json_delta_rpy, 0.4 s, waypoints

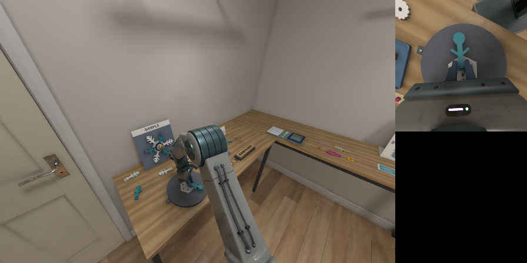R 520 178 843, -10 -29 -95, -94 33 0, 17. Base. Head -1 31. Camera 13 148 1501, 86 -2 -51, -2 -100 0

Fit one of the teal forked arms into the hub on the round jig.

{"arm": {"position": {"x": -5.4, "y": -7.9, "z": -4.8}, "rotation": {"roll": -0.5, "pitch": -0.5, "yaw": 0.0}, "grip": 0.00}}
